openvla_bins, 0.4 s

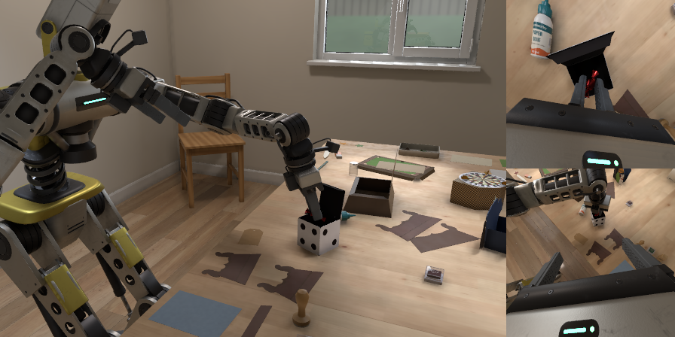R -161 -98 856, 68 51 53, 55 13 -83, 110. L 144 102 1032, 29 89 35, 15 32 -94, 17. Camera 516, 0 -95 -32

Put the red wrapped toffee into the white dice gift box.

128 128 128 128 128 128 255 139 162 141 128 128 128 36
